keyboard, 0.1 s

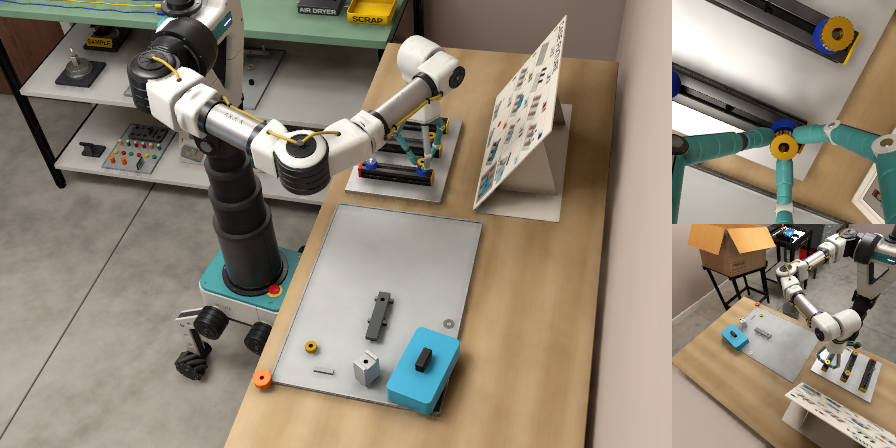R 78 1298 1413, 0 100 0, 93 0 -37, 19, tips 0 -16 198, 15 7 198, -13 8 198. Base. Camera 1375, -7 72 69, 100 9 0

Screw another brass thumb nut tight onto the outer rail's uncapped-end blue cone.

> e11 x15
